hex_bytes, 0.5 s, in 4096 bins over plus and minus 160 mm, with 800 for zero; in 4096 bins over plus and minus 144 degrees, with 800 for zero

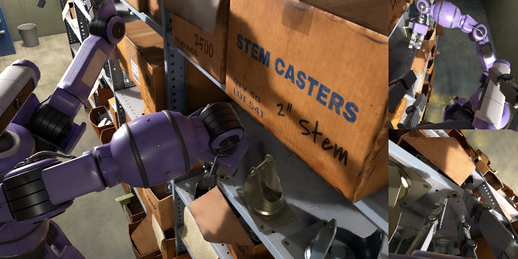R 72 595 625, 10 88 46, -84 -18 52, 28. L -292 264 824, 31 61 -73, -73 -34 -59, 128. Camera 643, 0 60 80, 100 0 0

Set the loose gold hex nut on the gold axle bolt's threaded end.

8027EE9188037FF808C87800800800800800800000
